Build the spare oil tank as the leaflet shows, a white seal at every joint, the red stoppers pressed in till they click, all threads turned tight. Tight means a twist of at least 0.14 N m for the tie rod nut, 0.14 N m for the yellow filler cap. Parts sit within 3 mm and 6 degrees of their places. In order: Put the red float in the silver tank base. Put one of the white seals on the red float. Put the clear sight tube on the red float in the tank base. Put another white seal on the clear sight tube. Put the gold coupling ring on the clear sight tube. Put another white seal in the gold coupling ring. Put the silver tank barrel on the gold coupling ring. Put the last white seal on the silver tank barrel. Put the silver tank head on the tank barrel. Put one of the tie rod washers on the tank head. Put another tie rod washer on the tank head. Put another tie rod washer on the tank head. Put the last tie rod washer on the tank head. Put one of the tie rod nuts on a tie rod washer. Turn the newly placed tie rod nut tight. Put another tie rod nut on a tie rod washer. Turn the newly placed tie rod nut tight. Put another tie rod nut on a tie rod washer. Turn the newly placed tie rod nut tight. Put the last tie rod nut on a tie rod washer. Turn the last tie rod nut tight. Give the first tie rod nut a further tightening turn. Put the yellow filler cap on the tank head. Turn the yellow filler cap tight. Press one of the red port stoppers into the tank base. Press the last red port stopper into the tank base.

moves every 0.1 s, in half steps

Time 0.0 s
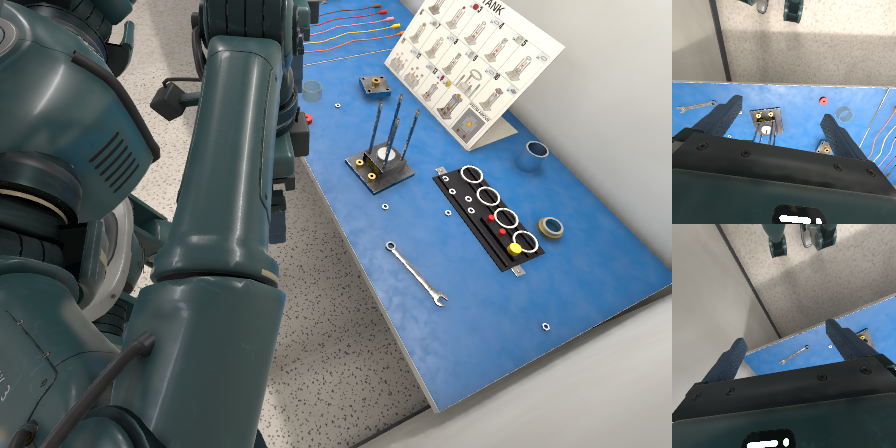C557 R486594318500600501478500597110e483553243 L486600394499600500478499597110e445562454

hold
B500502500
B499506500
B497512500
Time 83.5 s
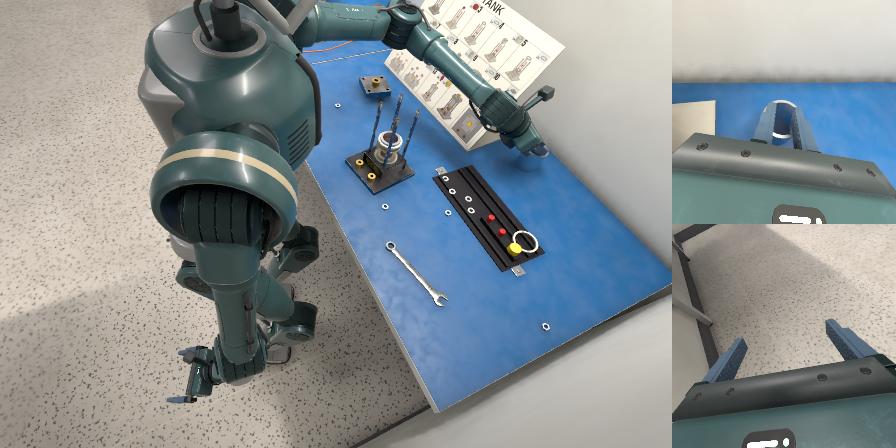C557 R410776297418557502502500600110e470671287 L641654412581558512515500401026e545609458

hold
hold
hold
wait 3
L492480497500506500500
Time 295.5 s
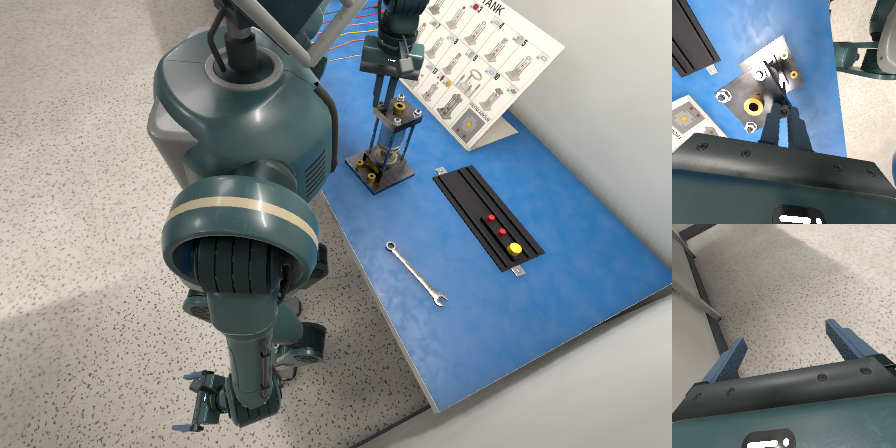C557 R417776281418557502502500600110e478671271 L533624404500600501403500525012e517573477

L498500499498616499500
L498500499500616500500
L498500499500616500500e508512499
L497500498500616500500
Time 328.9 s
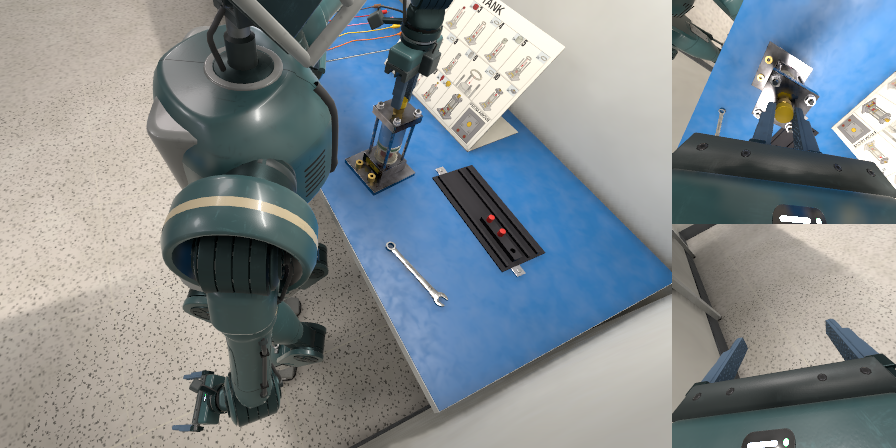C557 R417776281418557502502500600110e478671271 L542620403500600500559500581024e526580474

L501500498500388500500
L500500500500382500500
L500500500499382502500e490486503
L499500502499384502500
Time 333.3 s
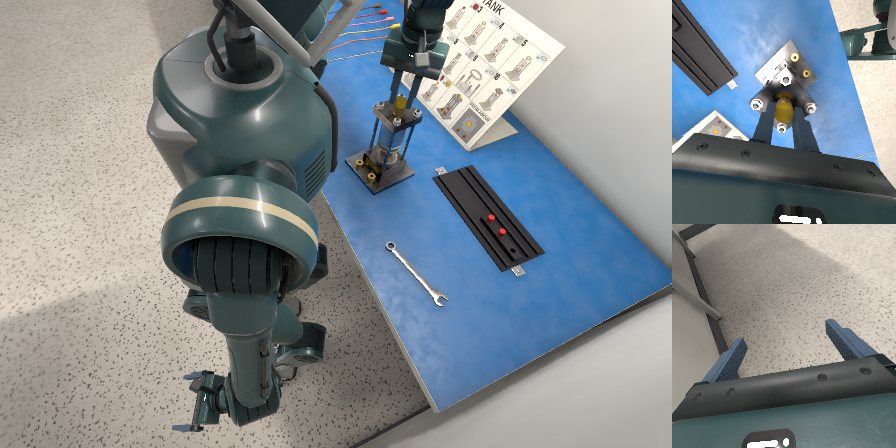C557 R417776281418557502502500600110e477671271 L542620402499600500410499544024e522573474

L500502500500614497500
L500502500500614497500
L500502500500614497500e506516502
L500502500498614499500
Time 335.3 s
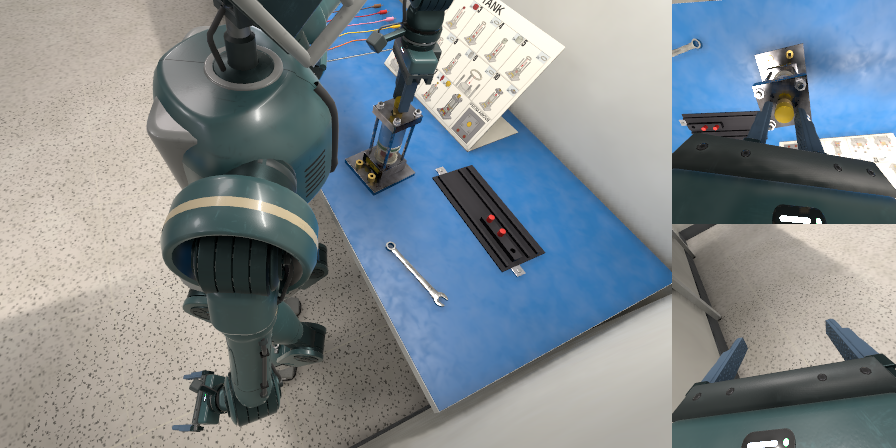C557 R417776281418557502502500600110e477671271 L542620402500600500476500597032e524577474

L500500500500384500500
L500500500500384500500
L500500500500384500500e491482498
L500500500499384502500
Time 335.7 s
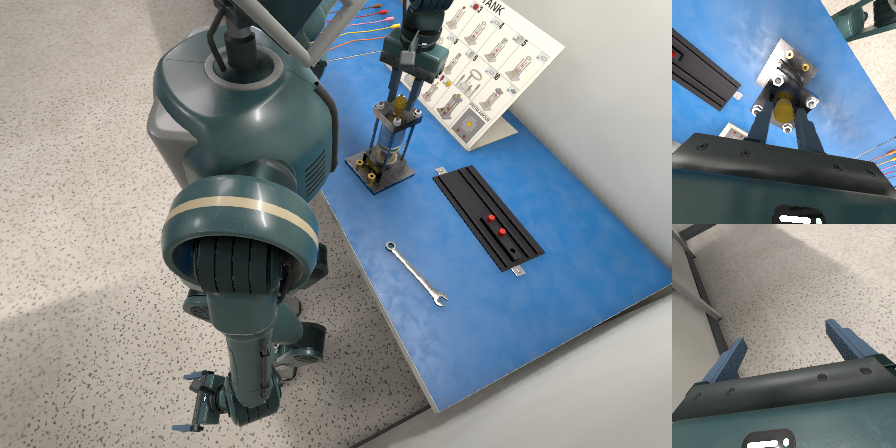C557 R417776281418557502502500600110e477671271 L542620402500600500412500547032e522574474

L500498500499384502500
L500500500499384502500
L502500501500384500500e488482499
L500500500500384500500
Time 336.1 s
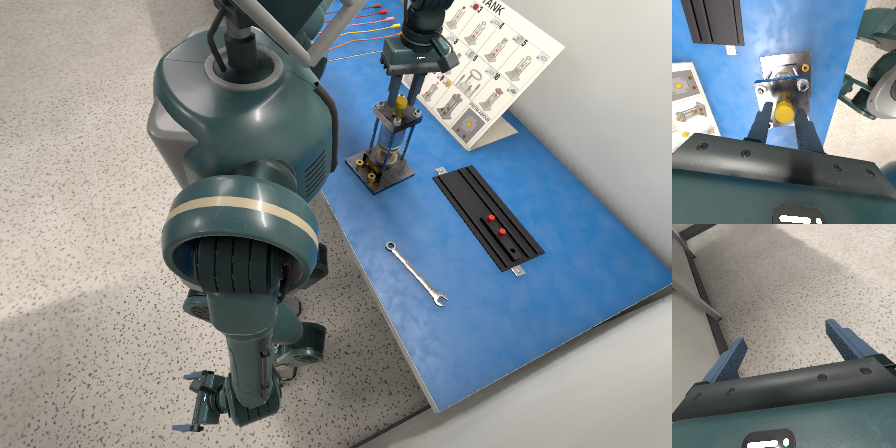C557 R417776281418557502502500600110e478671271 L542620402500600500406500466032e521571474

L500500500500384500500
L500500500500384500500e491482498
L500500500500384500500
L500500500500384500500
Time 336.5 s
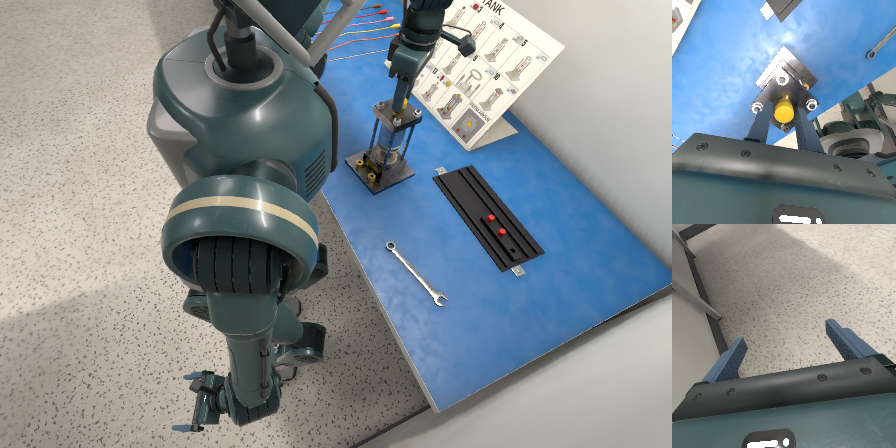C557 R418776281418557502502500600110e478671271 L542620402500600500452500412032e519567473

L500500500499384502500e487480497
L500500500499384502500
L500500500500384500500
L500500500500386500500
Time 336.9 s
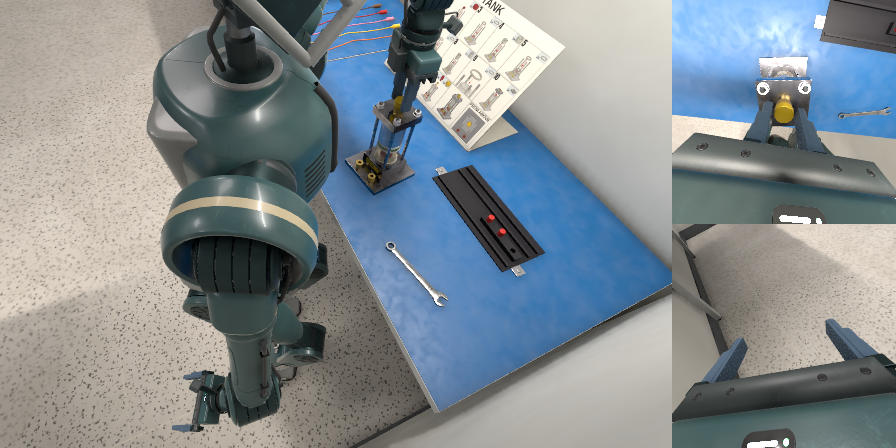C557 R417776281418557502502500600110e478671271 L542620402500600500533500405032e516563473

L500500500500384500500e485478496
L500500500499388502500
L500498500499406502500
L502498501500432500487
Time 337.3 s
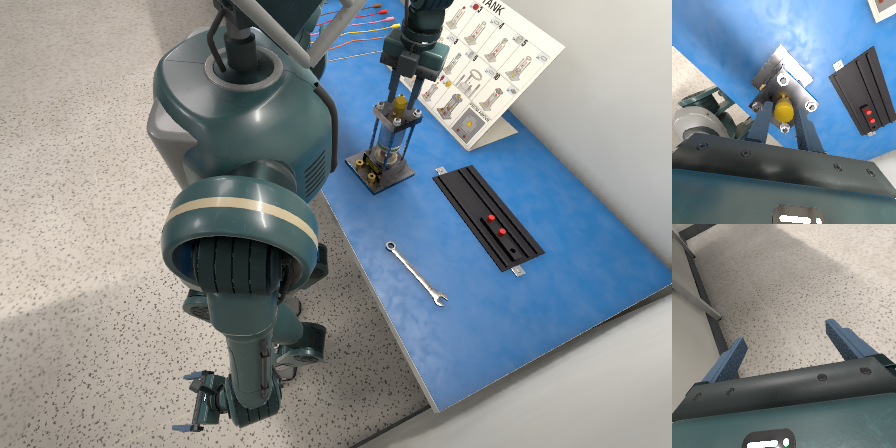C557 R417776281418557502502500600110e478671271 L542620402500600500592500460031e514560472

L502500501500462500500
L500500500500488500500
L500500500500522500500
L500500500500554500500e503504502
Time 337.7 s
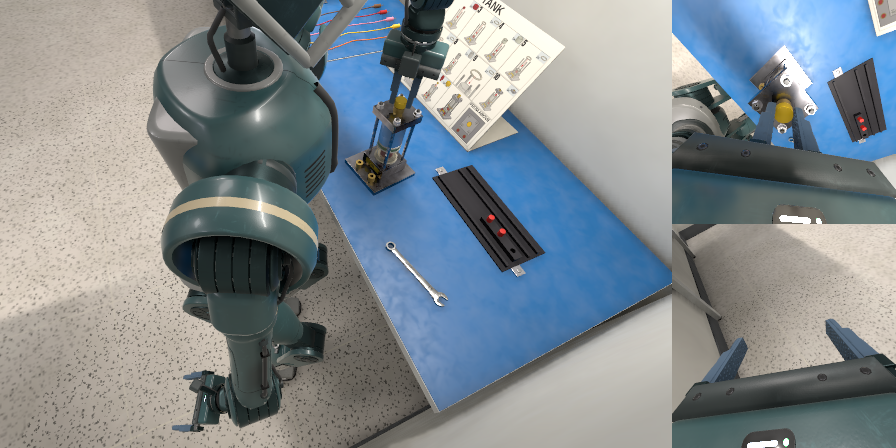C557 R417776281418557502502500600110e478671271 L542620402500600500594500465024e514559472

L500502500500584500495
L500502500501604498500
L498502499501612498500
L498502499501616498500e510516503
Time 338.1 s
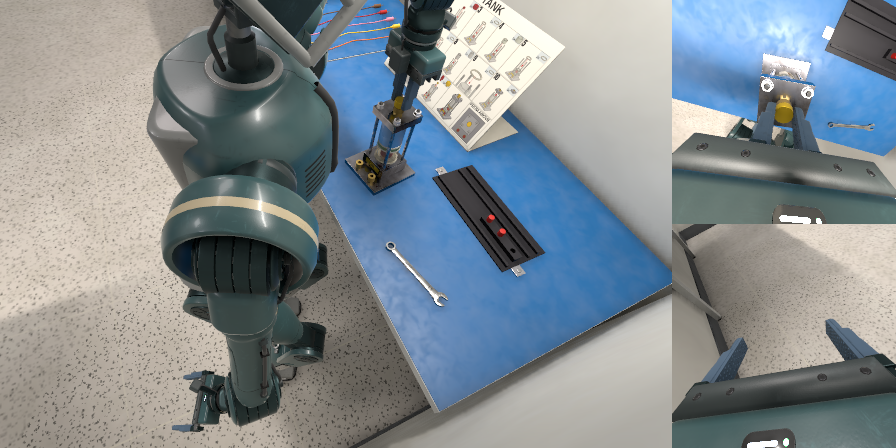C557 R417776281418557502502500600110e477671271 L542620402500600500542500409024e516563473

L498502499500616500500
L498502499500616500500
L497502500500614500500e509518505
L497502500500614500500
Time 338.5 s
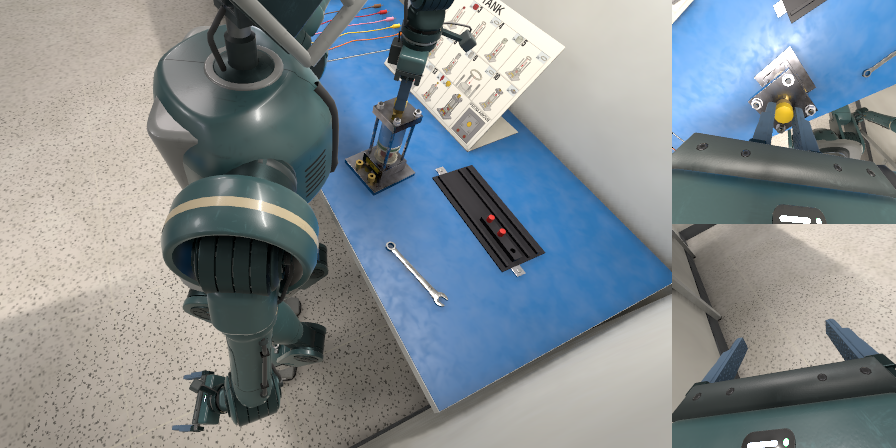C557 R418776281418557502502500600110e477671271 L542620402500600500461500408024e518566473

L499502502501616498500
L499502502501616498500e509516502
L499502502501614498500
L499502502501614498500
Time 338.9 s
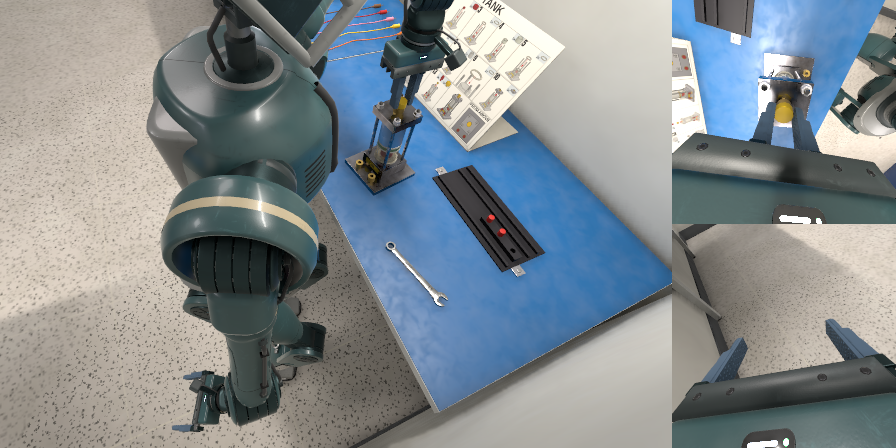C557 R417776281418557502502500600110e477671271 L542620402500600500406500466024e520570474

L499502502501616498500e507514501
L499502502501616498500
L499502502501616498500
L500502503501614498500e507512501
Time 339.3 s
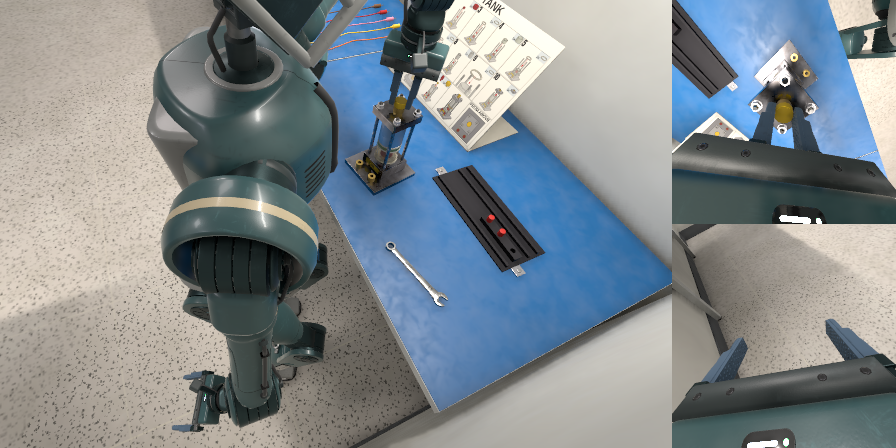C557 R417776281418557502502500600110e478671271 L542620402499600500407499537024e522573474

L502502501500614497500
L502502501500614497500
L502502501500616497500
L502502501500616497500e504512501
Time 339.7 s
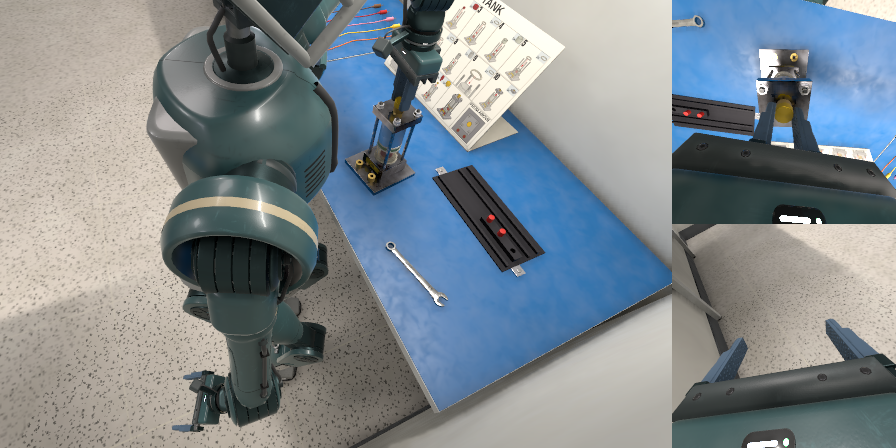C557 R417776281418557502502500600110e478671271 L542620402499600500474499597024e524577474

L502502501500614497500
L501502498500616497500
L501502498498616499500e507516501
L501502498498608499500
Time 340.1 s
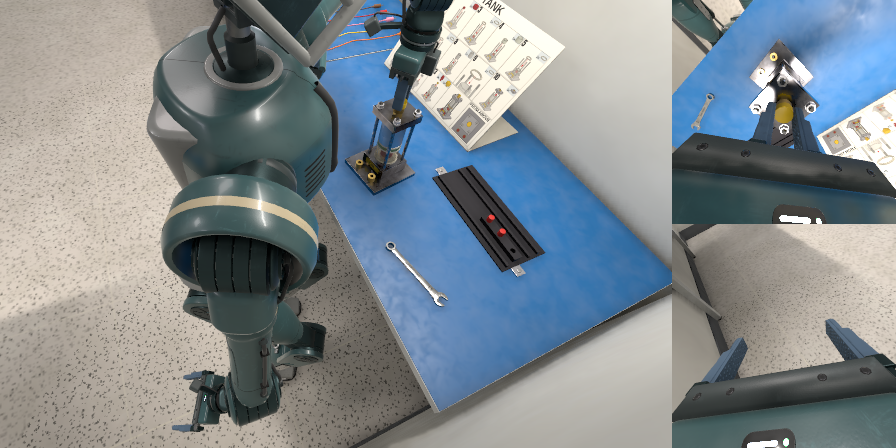C557 R418776281418557502502500600110e478671271 L542620403500600500553500585024e525579474

L501502498498568499500
L501502498498526499500
hold
hold
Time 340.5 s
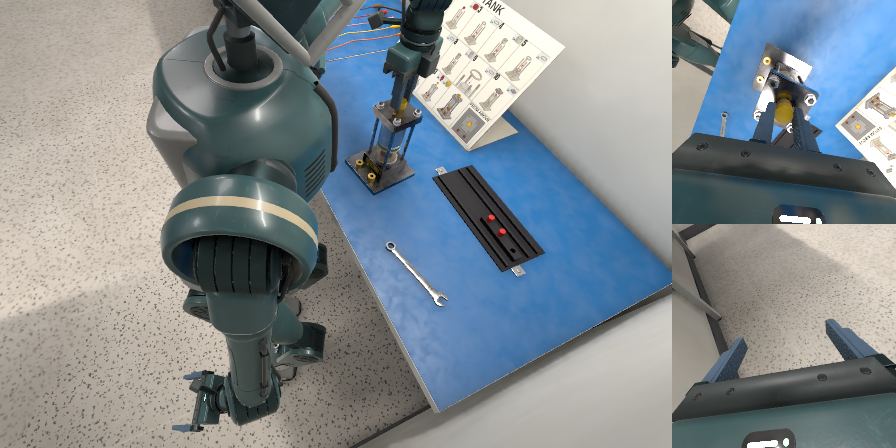C557 R417776281418557502502500600110e477671272 L542620403500600500569500572024e526581474

L501502498500498500510
L501502498500490500508
L501500498500454500500
L500498500498416499500e492486501
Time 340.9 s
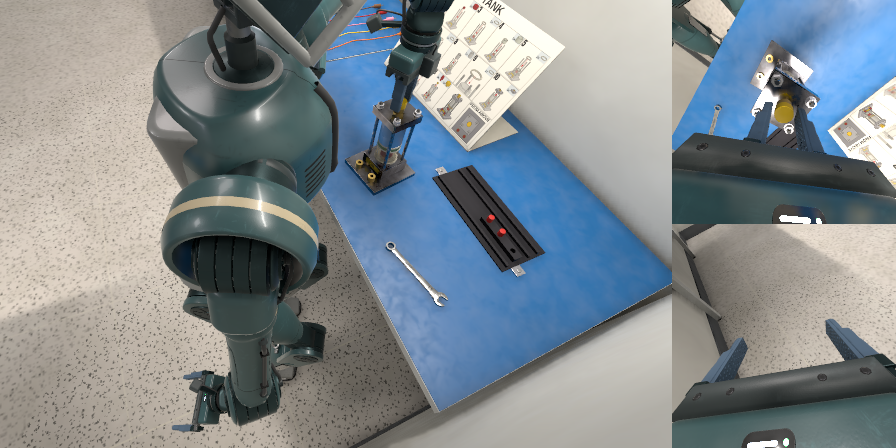C557 R417776281418557502502500600110e477671271 L542621402500600500553500585032e526580474

L500498500499396502500
L500500500499394502500
L500500500499394502500e491484498
L500500500500394500500
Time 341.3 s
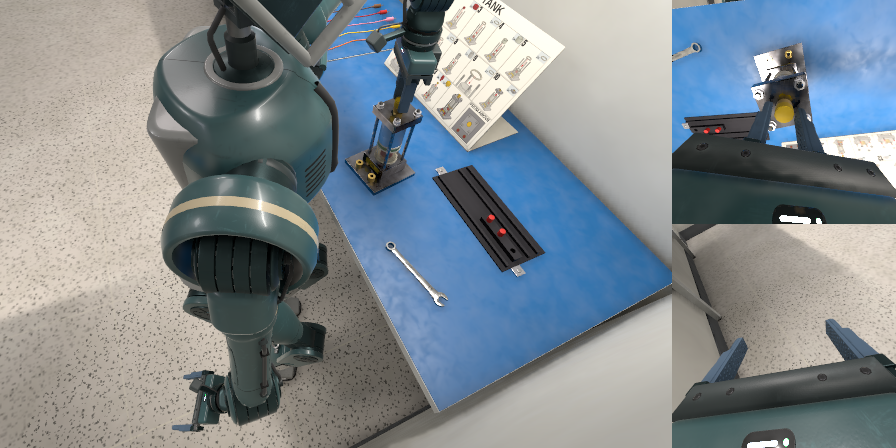C557 R417776281418557502502500600110e477671272 L542621402500600500479500598032e524577474

L500500500500394500500
L500500500500394500500e492486501
L500500500499392502500
L500500500499392502500
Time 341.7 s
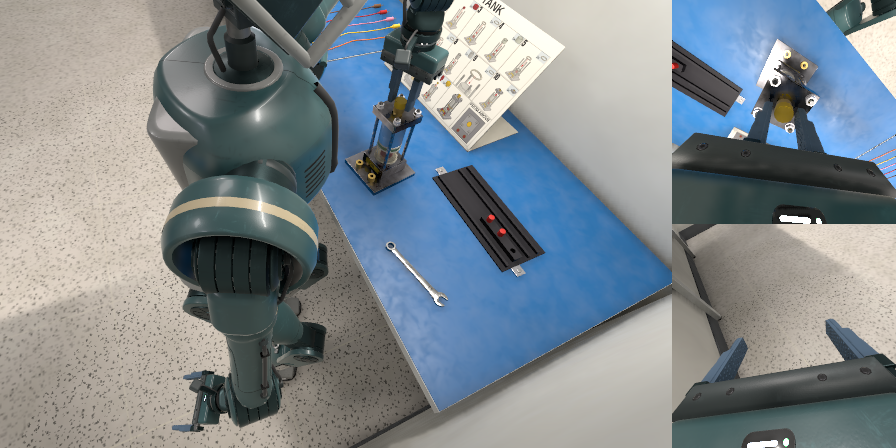C557 R417776281418557502502500600110e478671271 L542621402500600500423500564032e523574474

L500500500500394500500e492484501
L500500500500394500500
L500500500500394500500
L500500500500394500500e491484498
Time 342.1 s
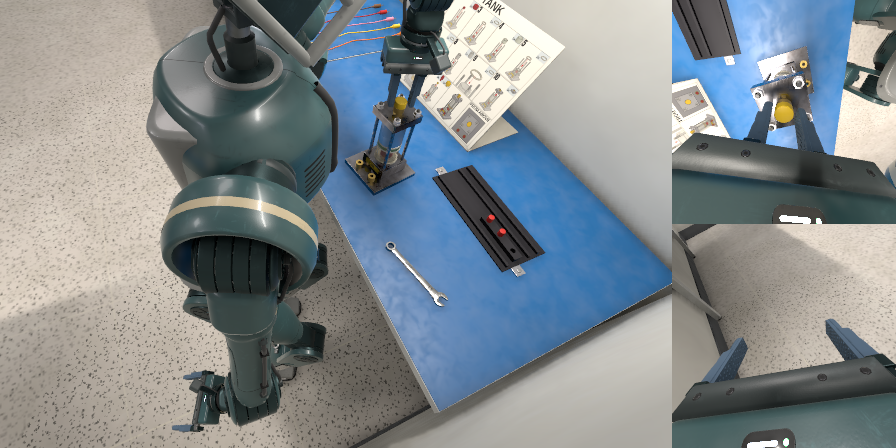C557 R417776281418557502502500600110e477671271 L542621402500600500401500483032e521572474

L500500500500394500500
L500500500499394502500
L500500500499394502500e490484500
L500500500500396500500
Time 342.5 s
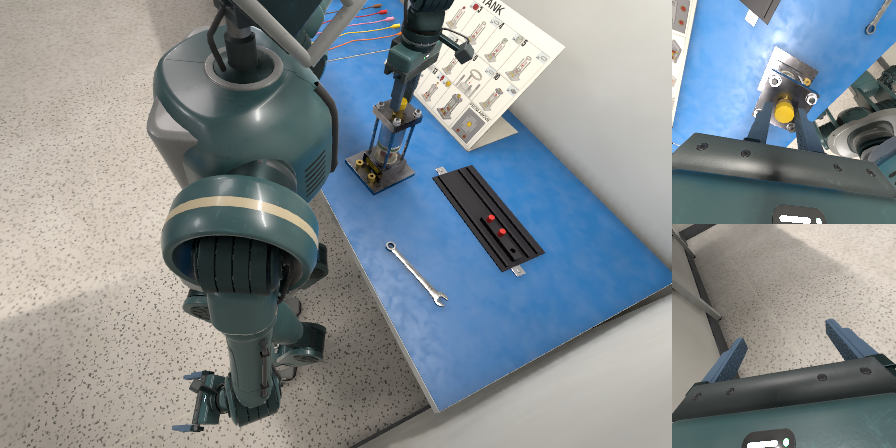C557 R418776281418557502502500600110e478671271 L542621402500600500440500420032e519569474

L500498500500414500500
L500500500500438500484
L502500501500464500500
L500500500500492500500
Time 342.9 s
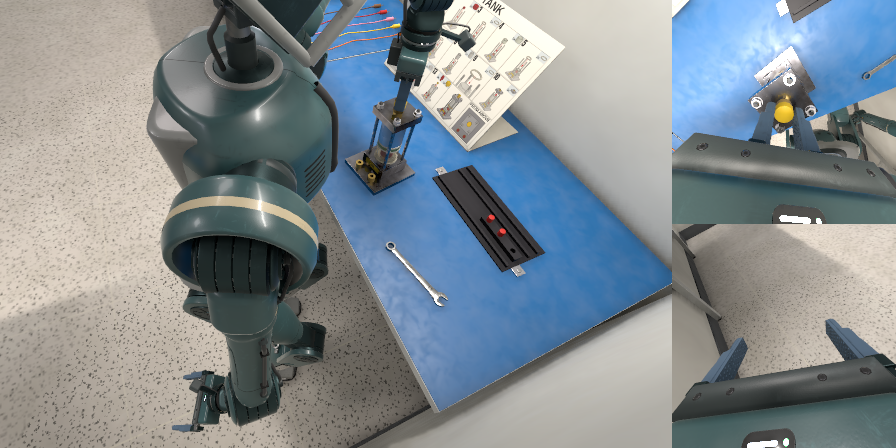C557 R417776281418557502502500600110e477671271 L542621402500600500475500403024e518567473

L500500500500540500500
L500500500500584500500e504508501
L500500500501606498500
L500500500501610498500
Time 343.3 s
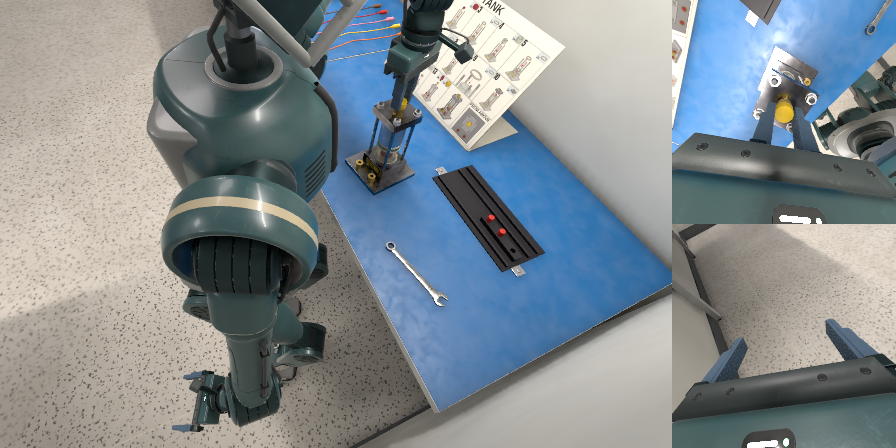C557 R417776281418557502502500600110e478671271 L542621402500600500426500433023e519568474

L500500500501612498490e509516502
L500500500501612498500
L500500500501612498500
L500500500500610497500e506512502
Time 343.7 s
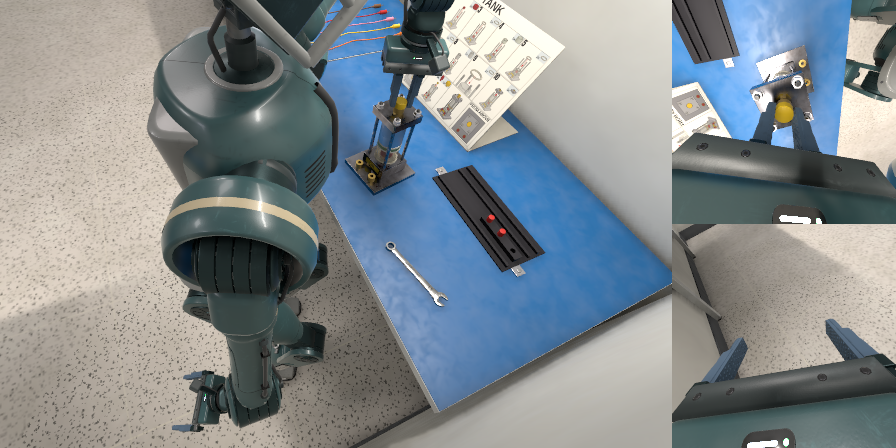C557 R418776281418557502502500600110e478671271 L542621402499600500400499507023e521572474

L500500500500610497500
L500500500500612497500
L500500500500612497500e504512501
L500500500500610497500
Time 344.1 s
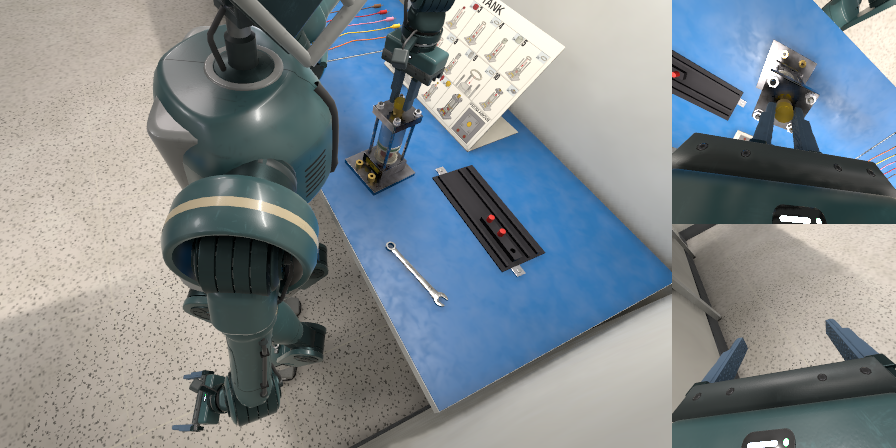C557 R417776281418557502502500600110e477671271 L542621402499600501435499576023e523575474

L500500500500610497500
L500500500498608499500e504512501
L500500500498598499500
L500500500498582499500
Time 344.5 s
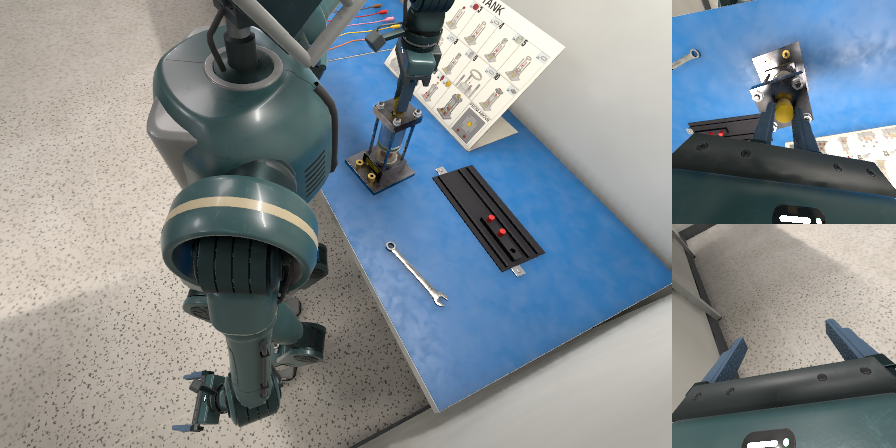C557 R417776281418557502502500600110e478671271 L542621402499600501502499600023e525577474

L500500500498564499500
L498500499498550499500
L500500500498530499500
hold
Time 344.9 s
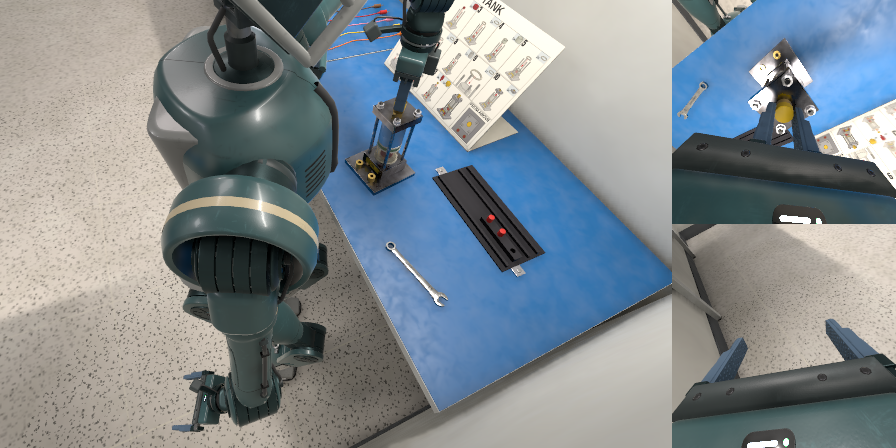C557 R418776281418557502502500600110e478671271 L542621402500600501531499595023e526579474

hold
L500500500498520499500
L498500499498538499500
L498500499498540499500e499502502
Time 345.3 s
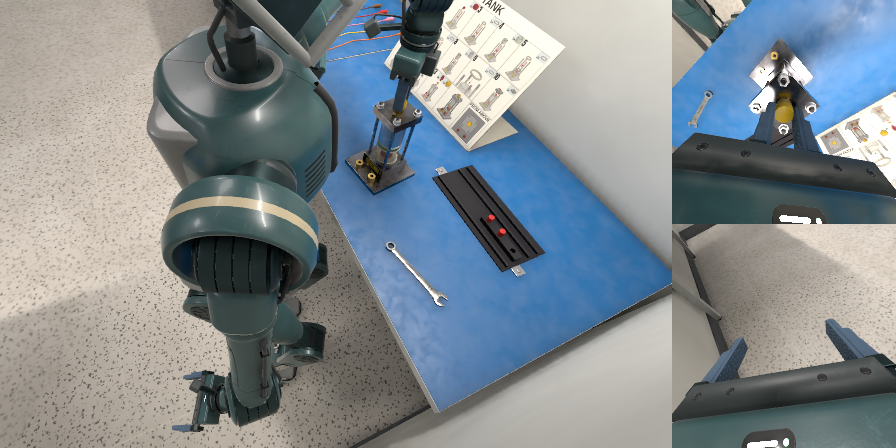C557 R417776281418557502502500600110e478671271 L542621402500600500544500590023e526580474

L500500500500534500500
L501500498500524500500
hold
hold
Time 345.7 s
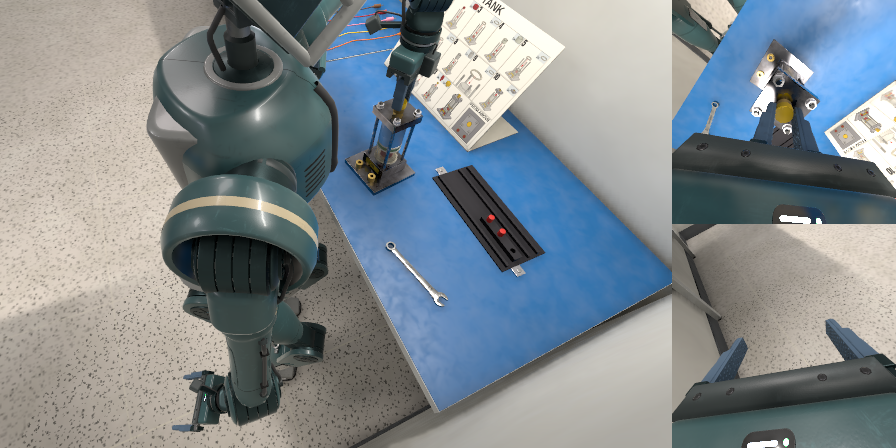C557 R417776281418557502502500600110e477671271 L542621402500600500555500583023e526580474

L500500500500502500510
L500500500500502500509
hold
hold
hold
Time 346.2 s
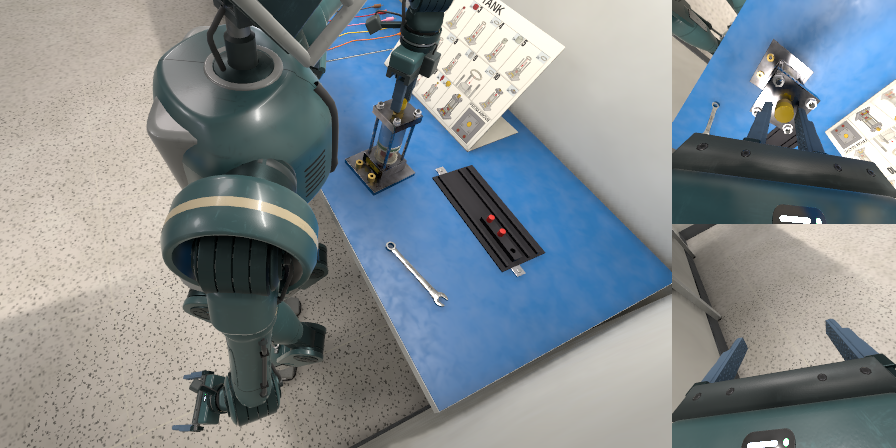C557 R417776281418557502502500600110e477671271 L542621402500600500556500583032e526580474

hold
L498488499
L498476499
L500472500
L500478500
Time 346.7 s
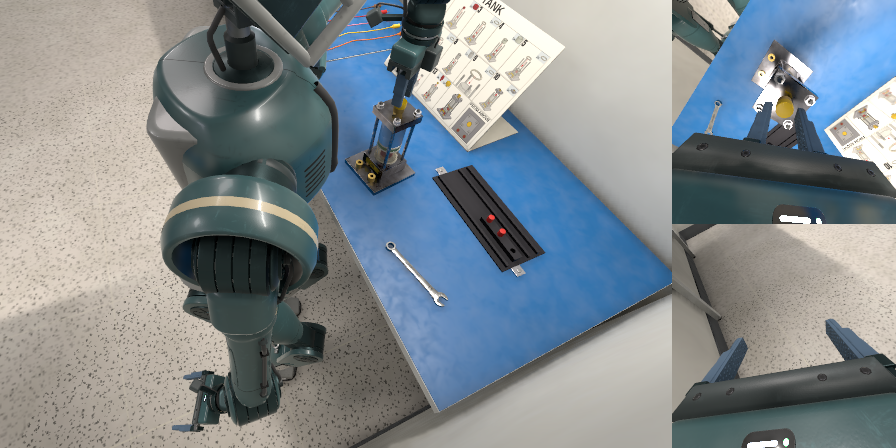C557 R417776281418557502502500600110e477671271 L542617402500600500556500583032e526578473

L500486500
hold
hold
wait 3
R500492500e501492498 L500492500e496488502
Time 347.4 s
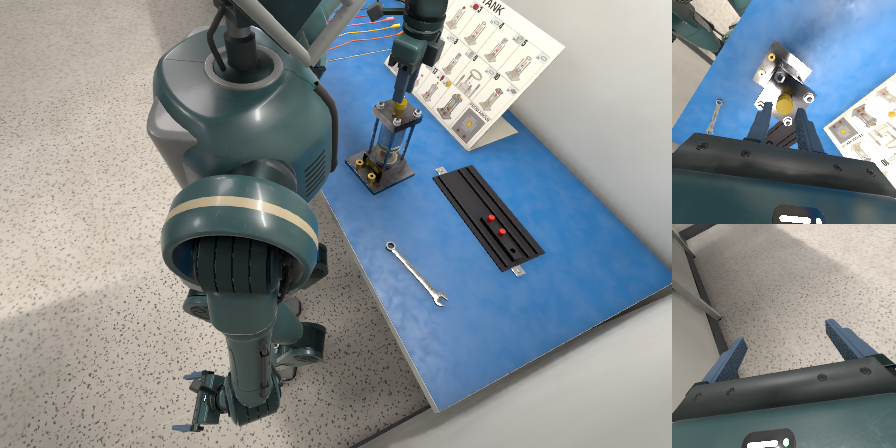C557 R417776281418557502502500600110e477671271 L542615402500600500556500583032e526578473

R500476500e501476498 L500478500e496474502
R500460500e501460496 L500460500e497460500
R500448500e507452488 L500448500e500454500
R500446500e509450485 L500446500e500454500
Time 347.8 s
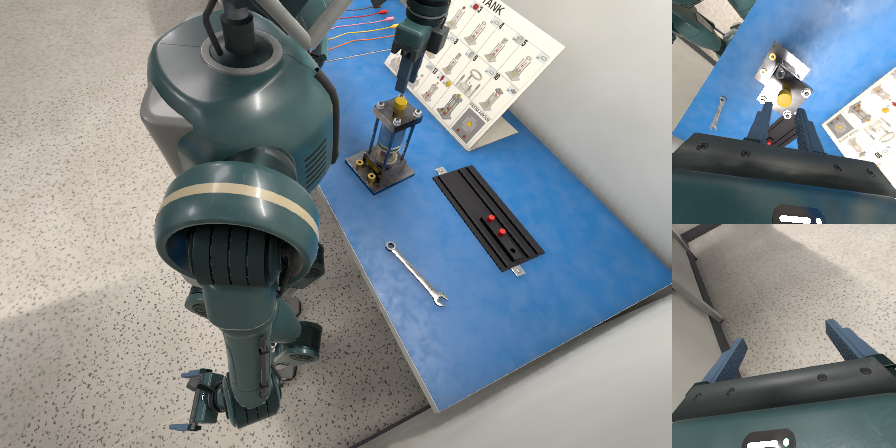C557 R417768281418557502502500600110e478664270 L542608402500600500556500583032e525570473

R500450500e506452489 L501452498e500456500
R500458500e497458500 L500460500e500458500
R500458500e499458502 L500458500e499458502
R499458502e499458502 L500458500e499458502
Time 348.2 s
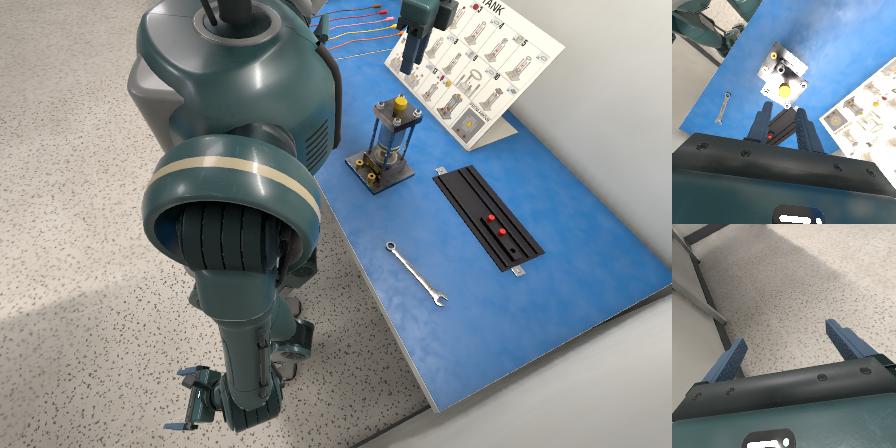C557 R418758281418557502502500600110e479654268 L542598402500600500556500583032e525561473

R500460500e499460502 L500460500e499460502
R500468500e493464515 L500468500e499464502
R500482500e490478523 Le500476503
L500496500
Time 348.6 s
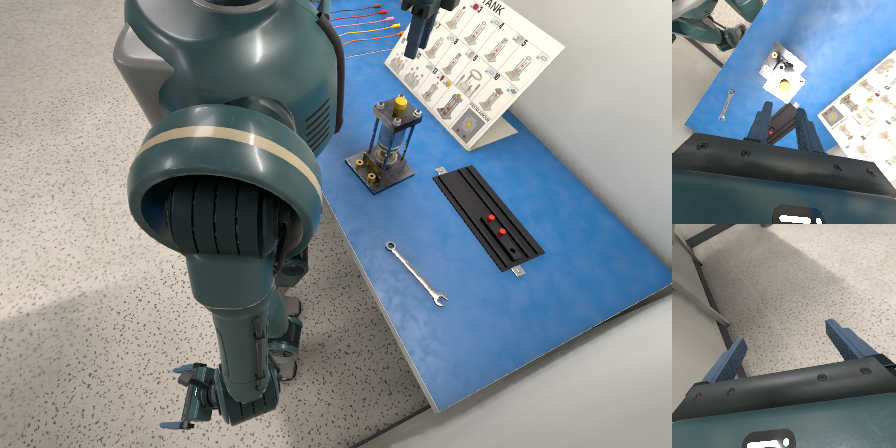C557 R418752281418557502502500600110e478647271 L542592402500600500556500583032e526554473

hold
hold
hold
R500500500
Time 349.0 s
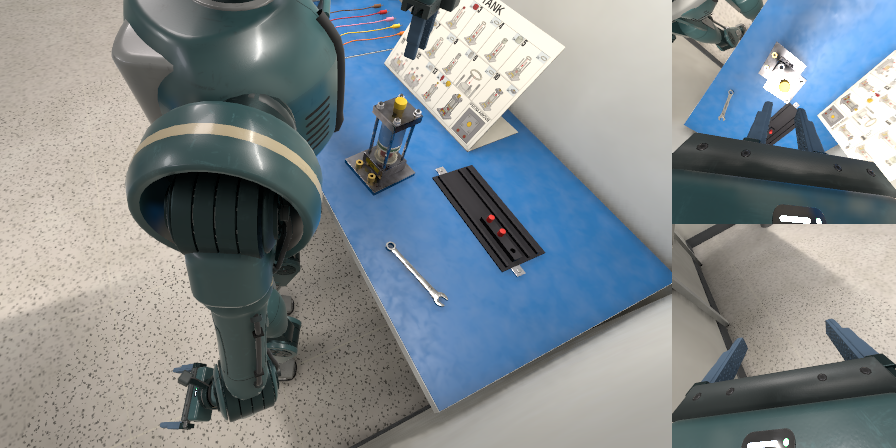C557 R417752281418557502502500600110e478647271 L542592402500600500556500583032e526554473

B493501500
B479503500
B463506500
B451508500
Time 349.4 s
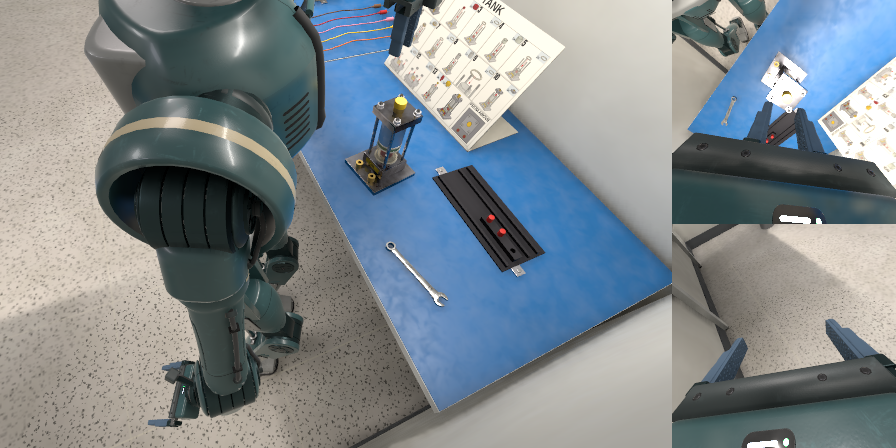C557 R410752282418557502502500600110e470647273 L535592403500600500556500583032e518554474

B446509500
B448508500
B457506500
B472504500
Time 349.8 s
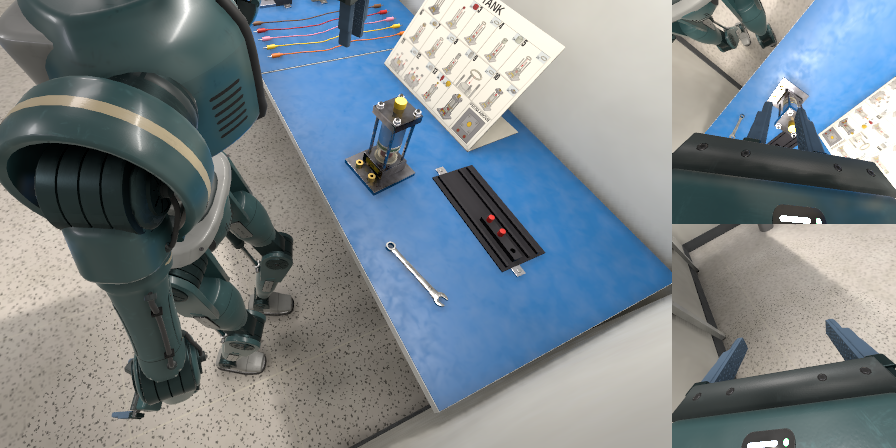C557 R387752286418558502502500600110e449647276 L511591408501600500556499583032e497554478

B489502500
L507502501499500502500
hold
hold
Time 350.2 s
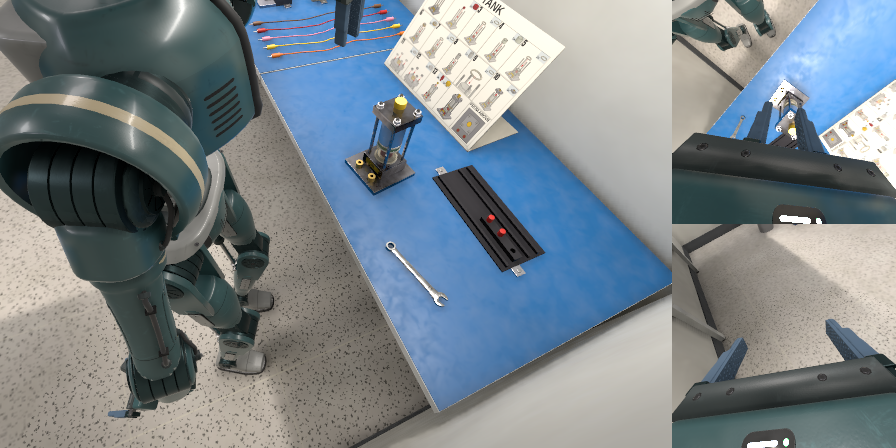C557 R386752286418557502502500600110e446647277 L511592408500600500556500583032e494554479

hold
hold
hold
E497500
